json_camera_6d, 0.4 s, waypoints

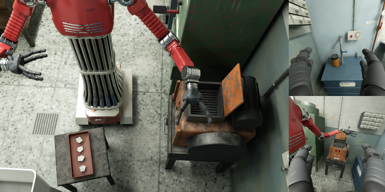R -487 -150 1315, 100 -1 10, 7 81 -58, 126, tips 18 -74 147, 18 74 147, -18 74 147, -18 -74 147. L 225 114 1262, 0 94 -33, -99 4 11, 126, tips 18 74 147, 18 -74 147, -18 -74 147, -18 74 147. Camera 2332, 1 -44 -90
{"right": {"position": [-0.487, -0.150, 1.315], "rotation": [0.074, -0.581, -0.810, 0.065, 0.813, -0.578], "gripper": 0.126, "thumb": [0.018, -0.074, 0.147], "index": [0.018, 0.074, 0.147], "middle": [-0.018, 0.074, 0.147], "ring": [-0.018, -0.074, 0.147]}, "left": {"position": [0.225, 0.114, 1.262], "rotation": [-0.113, -0.328, -0.938, -0.994, 0.039, 0.105], "gripper": 0.126, "thumb": [0.018, 0.074, 0.147], "index": [0.018, -0.074, 0.147], "middle": [-0.018, -0.074, 0.147], "ring": [-0.018, 0.074, 0.147]}}

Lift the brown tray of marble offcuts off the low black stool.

{"right": {"position": [-0.487, -0.150, 1.315], "rotation": [0.074, -0.582, -0.810, 0.065, 0.813, -0.578], "gripper": 0.126, "thumb": [0.018, -0.074, 0.147], "index": [0.018, 0.074, 0.147], "middle": [-0.018, 0.074, 0.147], "ring": [-0.018, -0.074, 0.147]}, "left": {"position": [0.113, 0.135, 1.285], "rotation": [0.364, -0.395, -0.844, -0.906, -0.362, -0.221], "gripper": 0.126, "thumb": [0.018, 0.074, 0.147], "index": [0.018, -0.073, 0.147], "middle": [-0.018, -0.074, 0.146], "ring": [-0.018, 0.074, 0.146]}}
